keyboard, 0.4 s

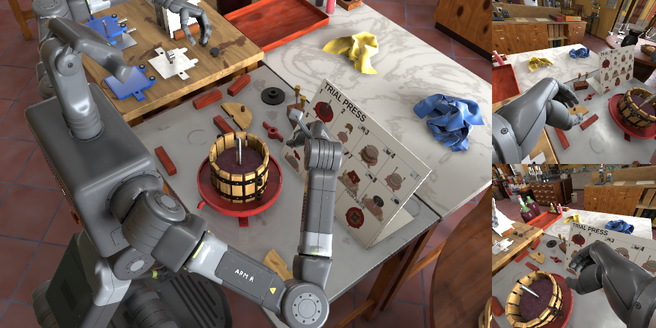R 121 884 798, -50 74 44, 67 0 75, 20, tips 15 29 125, 21 64 126, 4 64 125, -12 65 121, -27 67 109. L -152 887 1219, 21 74 -64, -95 0 -31, 20, tips 15 -29 125, 21 -64 125, 4 -64 126, -12 -64 122, -28 -67 110. Base. Camera 1185, 0 78 63, 100 0 0

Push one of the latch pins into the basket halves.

R> a1 r1 s4 L> a1 r2 s4 B 10 9 -0.2
